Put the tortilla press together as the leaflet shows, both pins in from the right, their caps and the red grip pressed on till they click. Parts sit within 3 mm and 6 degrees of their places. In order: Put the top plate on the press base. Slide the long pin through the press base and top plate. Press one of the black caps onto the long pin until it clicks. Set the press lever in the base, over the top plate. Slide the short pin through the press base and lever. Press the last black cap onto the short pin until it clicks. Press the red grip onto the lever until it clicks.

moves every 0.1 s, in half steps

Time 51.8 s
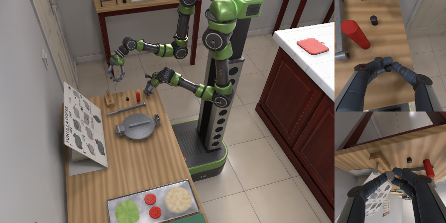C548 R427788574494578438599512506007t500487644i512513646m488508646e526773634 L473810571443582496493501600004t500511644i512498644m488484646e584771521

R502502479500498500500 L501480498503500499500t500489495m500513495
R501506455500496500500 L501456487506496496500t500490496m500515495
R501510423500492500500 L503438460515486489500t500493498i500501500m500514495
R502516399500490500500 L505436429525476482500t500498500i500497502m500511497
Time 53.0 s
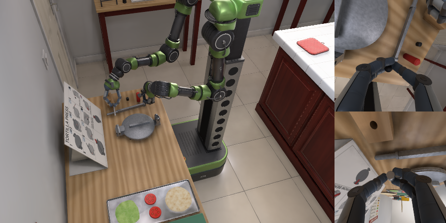C548 R427798526505578438597512523007t500487644i512513646m488508646e508769618 L474791530475594523441466573002t500511644i512501643m488484647e574773535

R509548450 L474490377543456463500i500503499m500516494
R508544469 L464498380543456463500t500490496
R508530486498500499500 L452506384542458465500
L443512384542458465500t500495499i500499501m500513495
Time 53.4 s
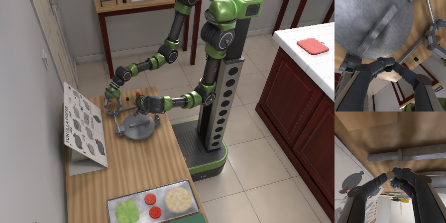C548 R428806519505578438596512524007t500487644i512513646m488508646e507768615 L469791509487589543418466546001t500511644i512502643m488484647e557773526

R502502501 L439516385542456465500t500496499i500498501m500512495
L437516384542456465500t500494498i500499500m500513495
L438518386542456465500t500492497i500501499m500513495
L437518388542458465500t500490496i500502499m500514495
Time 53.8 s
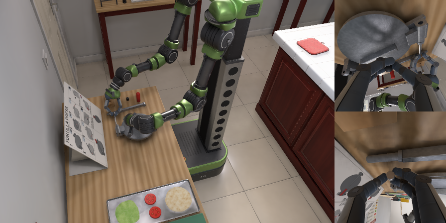C548 R428806519506578438596512524007t500487644i512513646m488508646e507768615 L458793490491577563404477515003t500512644i512500643m488484646e542769510

L438518391540458465500t500489495i500503498m500516493
L441520396540460466500
L449532419533464472500i500503499
L458546444524470477500t500490496m500517493
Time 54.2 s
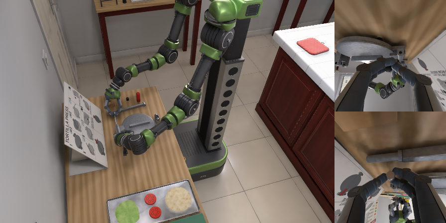C548 R428806519506578438596512524007t500487644i512513646m488508646e507768615 L448797472489561578401496489001t500511644i512502642m488484647e530760494

L471554480514482486500
L483552504
L493536512
L498516510t500495499i500499501m500513495
